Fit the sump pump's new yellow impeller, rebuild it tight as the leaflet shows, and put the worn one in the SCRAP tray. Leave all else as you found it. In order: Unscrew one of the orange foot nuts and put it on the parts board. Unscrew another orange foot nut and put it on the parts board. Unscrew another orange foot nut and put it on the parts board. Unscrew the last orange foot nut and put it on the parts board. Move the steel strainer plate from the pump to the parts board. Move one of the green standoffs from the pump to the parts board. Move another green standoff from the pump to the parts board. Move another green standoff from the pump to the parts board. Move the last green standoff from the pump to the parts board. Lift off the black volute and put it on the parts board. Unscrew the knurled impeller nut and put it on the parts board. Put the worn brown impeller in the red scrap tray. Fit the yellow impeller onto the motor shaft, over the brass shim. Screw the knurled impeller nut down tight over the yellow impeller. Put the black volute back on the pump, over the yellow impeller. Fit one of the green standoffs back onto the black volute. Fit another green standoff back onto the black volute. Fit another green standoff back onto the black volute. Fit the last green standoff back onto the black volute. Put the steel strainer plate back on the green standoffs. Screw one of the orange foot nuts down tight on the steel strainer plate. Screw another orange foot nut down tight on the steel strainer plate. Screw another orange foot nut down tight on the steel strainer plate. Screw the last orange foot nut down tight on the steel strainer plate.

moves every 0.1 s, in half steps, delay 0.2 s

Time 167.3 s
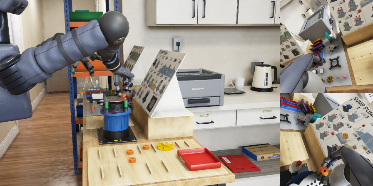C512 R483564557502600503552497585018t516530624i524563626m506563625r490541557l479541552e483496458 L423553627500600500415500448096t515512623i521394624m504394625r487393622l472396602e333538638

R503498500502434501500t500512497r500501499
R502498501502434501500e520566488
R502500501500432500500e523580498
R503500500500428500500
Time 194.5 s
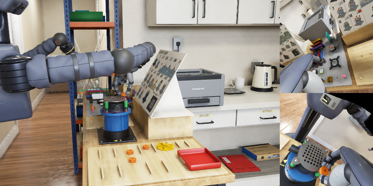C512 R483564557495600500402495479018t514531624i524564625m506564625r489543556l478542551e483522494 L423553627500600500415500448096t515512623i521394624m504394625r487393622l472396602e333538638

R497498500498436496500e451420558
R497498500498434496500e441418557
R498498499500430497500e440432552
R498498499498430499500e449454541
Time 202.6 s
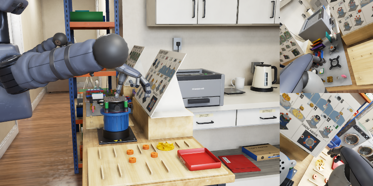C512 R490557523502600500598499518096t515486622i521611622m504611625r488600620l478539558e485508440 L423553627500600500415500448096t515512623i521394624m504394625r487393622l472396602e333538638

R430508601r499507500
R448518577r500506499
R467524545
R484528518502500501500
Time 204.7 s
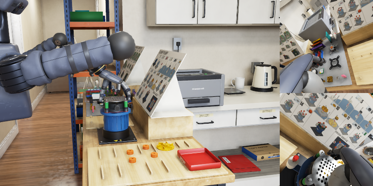C512 R474569548500600500598500519096t514492624i521607623m504604626r488604622l478539558e487509472 L423553627500600500415500448096t515512623i521394624m504394625r487393622l472396602e332538638

Rt501516501r500496500
Rt500520501m500490501r500496500
Rt499523501i501504499r499495500
Rt498524500r499493501
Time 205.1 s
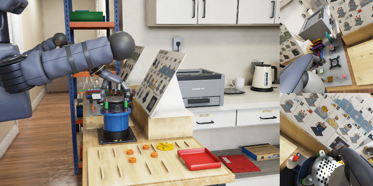C512 R474569548500600500598500519091t515497624i521604625m503603626r487601622l478539558e487509472 L423553627500600500415500448096t515512623i521394624m504394625r487393622l472396602e332538638

Rt497524500r500492501
Rt497523500m500491501
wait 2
R501498498
R501494498
R501490498
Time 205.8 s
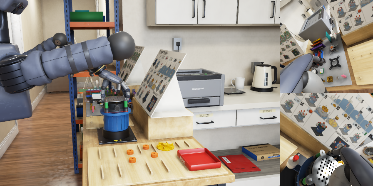C512 R474569548500600500598500519091t514499624i522606624m502604626r486601622l478539558e487509472 L423553627500600500415500448096t515512623i521394624m504394625r487393622l472396602e332538638

R501488498
Rt500522500
Rt499522500i500502499
R503498500t498522500
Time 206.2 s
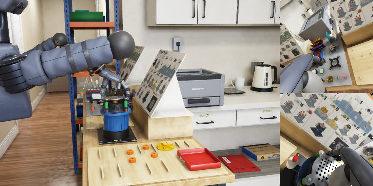C512 R473567548500600500598500519091t514499624i522606624m502604626r486600622l478539558e487508472 L423553627500600500415500448096t515512623i521394624m504394625r487393622l472396602e332538638

Rt496522500i500503499
Rt495522500
R501506498t494522500
R501512498
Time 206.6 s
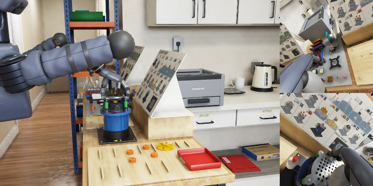C512 R474567548500600500598500519091t514500624i522608623m502604626r486600622l478539558e487508472 L423553627500600500415500448096t515512623i521394624m504394625r487393622l472396602e332538638

R501510498
hold
R501504498t496522500
hold
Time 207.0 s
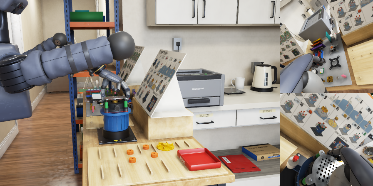C512 R473568548500600500598500519091t512500624i522609623m502603626r486601622l478539558e487509472 L423553627500600500415500448096t515512623i521394624m504394625r487393622l472396602e332538638

Rt503498501i499502499m500508499r500508499
Rt508481496m500514498r499512498
Rt512483496m500516496r499514496
Rt507484494m500506499r500507498
Rt498496499m501497501r501500500
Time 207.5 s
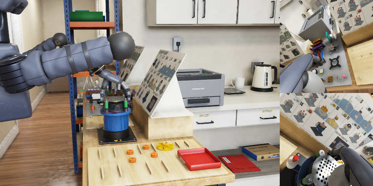C512 R474569548500600500598500519096t520486622i521609623m502616624r485612620l478539558e487509472 L423553627500600500415500448096t515512623i521394624m504394625r487393622l472396602e332538638

Rt493502501m501494501r501497501
Rt494506502m501495500r501497501
Rm501498500
Rt499502501
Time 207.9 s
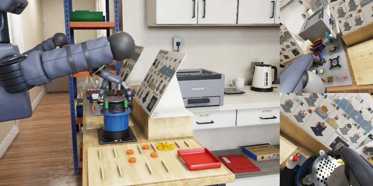C512 R474569548500600500598500519096t516484622i521609623m503612625r486612620l478539558e487509472 L423553627500600500415500448096t515512623i521394624m504394625r487393622l472396602e332538638

hold
hold
hold
hold
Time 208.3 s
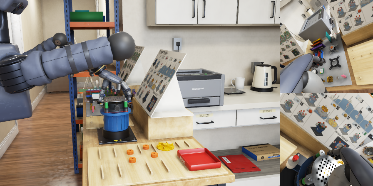C512 R474569548500600500598500519096t515486622i521609623m504612625r487611620l478539558e487509472 L423553627500600500415500448096t515512623i521394624m504394625r487393622l472396602e332538638

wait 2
Rt498506501i501500500m500490502r501493502
Rt497510502i500499501r500491503
Rt498511502m500490501r500491502
Rt500513501i500498500m500490501r500494501
Rt501514501i500496501m500490501
